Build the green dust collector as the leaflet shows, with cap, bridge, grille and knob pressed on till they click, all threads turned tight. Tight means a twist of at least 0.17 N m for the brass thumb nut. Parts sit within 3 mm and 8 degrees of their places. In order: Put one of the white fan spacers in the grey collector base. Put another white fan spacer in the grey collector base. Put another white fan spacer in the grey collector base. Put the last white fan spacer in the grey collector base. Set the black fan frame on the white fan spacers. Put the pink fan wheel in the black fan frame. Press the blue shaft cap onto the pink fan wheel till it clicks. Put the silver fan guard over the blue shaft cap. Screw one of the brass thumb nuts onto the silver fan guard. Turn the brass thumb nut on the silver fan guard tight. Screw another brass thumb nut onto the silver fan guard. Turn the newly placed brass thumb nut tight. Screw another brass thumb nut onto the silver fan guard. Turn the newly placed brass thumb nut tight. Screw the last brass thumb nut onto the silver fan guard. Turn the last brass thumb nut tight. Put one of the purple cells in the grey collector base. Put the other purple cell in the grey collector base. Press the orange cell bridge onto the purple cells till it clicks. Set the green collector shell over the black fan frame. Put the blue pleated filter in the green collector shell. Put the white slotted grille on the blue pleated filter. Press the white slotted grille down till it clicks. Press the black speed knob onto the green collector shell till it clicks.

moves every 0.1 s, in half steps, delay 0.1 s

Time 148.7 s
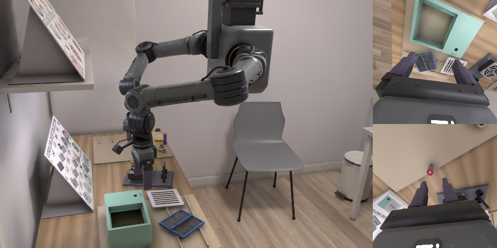C521 R440686651499600500600501499038e452582717 L468657512500600500459500591094e533566488

R494508586500464500500
R494508586502464499500
R493508584500464500500
R494510586500464500500
R494510586500464500500
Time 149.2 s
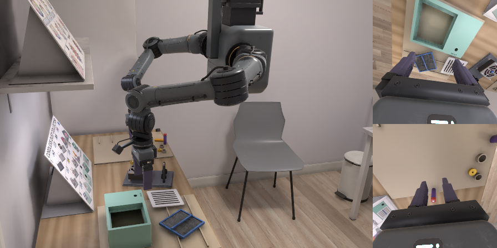C521 R438688672499600499595501530038e458579732 L468657512500600500458500591094e533566488

R493508587500464500500
R493508587500466500500
R494508586500466500500
R493508584500464500500e532484536
R492508585500464500500
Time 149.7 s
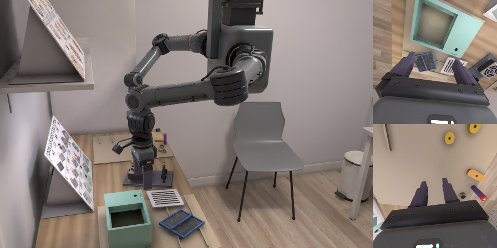C521 R437691696500600499580501560038e469576746 L468657512500600500459500591094e533566488

R493510584500464500500
R497516582500466500500
R497524560501474502500
R498532535500484500500
R498526514500492500500
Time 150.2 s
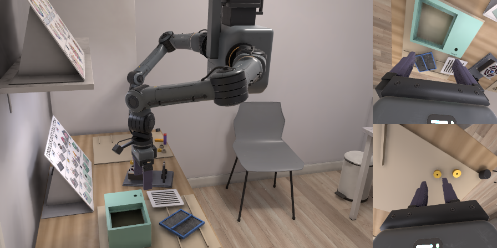C521 R435695718500600499557501582038e477575754 L468657512500600500459500591094e533566488

R499516503
R500508500
R500504500
hold
hold
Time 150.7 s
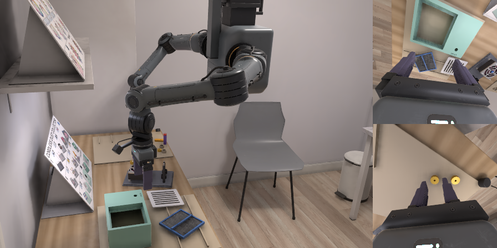C521 R435699720500600499554501584038e476576753 L468657512500600500459500591094e533566488

R499500498
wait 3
R500512500502510499500
R500526500502518499500
R501530497500514500500
R500528500500510500500
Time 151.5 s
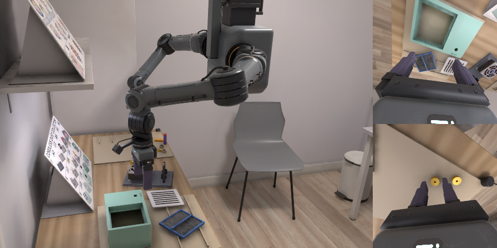C521 R435702719501600500560500580038e475578751 L468657512500600500458500591094e533566488

R500520500
R499510498
hold
R501500502
R501500502501500502462
